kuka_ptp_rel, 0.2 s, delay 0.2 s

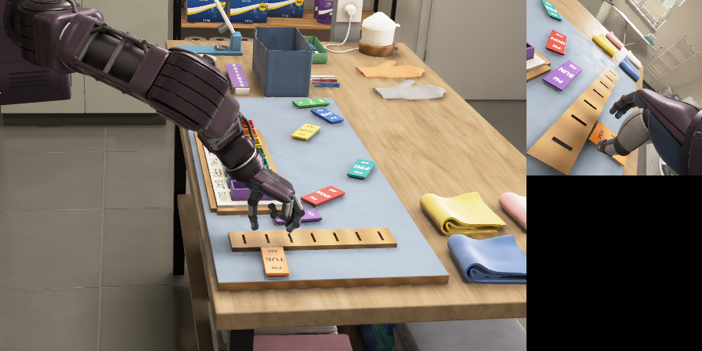R joints 92 70 -130 128 22 -62 103, 412 -276 80, 0 1 -100, 95 -30 0, 46, tips 12 10 105, 20 68 105, 5 69 106, -9 34 55, -18 33 50. Torso joints 741. Base. Camera -170 -1494 773, 38 83 -41, 92 -40 5

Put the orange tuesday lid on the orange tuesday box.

PTP_REL {A1 -0.22, A2 0.78, A3 -0.34, A4 -0.45, A5 -0.63, A6 1.09, A7 -0.15}
GRIP(48.5)
